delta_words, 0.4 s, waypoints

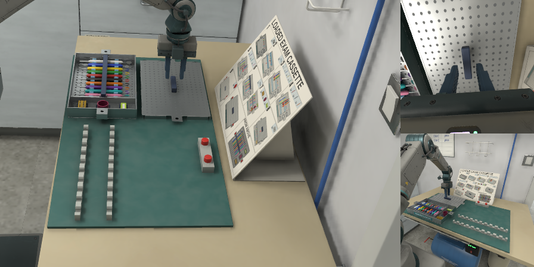R 11 885 1431, 0 100 0, 100 0 9, 32. Base. Camera 949, 6 61 79, 99 -10 0

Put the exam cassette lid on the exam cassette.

R down 29 tipaway 0 B500500500
